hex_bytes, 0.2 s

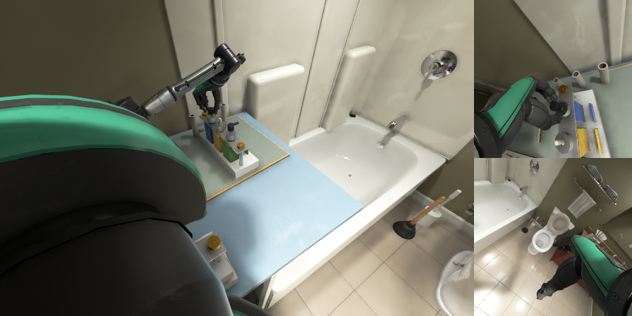R 584 43 -139, 0 100 0, 76 0 65, 96, tips 15 -12 123, 21 106 124, 4 106 125, -13 107 122, -28 104 102. L -111 364 661, 0 100 0, 84 0 -54, 28, tips 15 -25 124, 23 -67 125, 6 -68 125, -10 -42 58, -22 -41 52. Base. Head 50 42. Camera 554, -2 69 73, 100 3 0

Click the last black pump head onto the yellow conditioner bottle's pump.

8008008008008008000008008008008008008008008008008008008008008008007FA7F77AD800800800AEB8008008008077F38008007EE8008018088317FF802815800800800800800
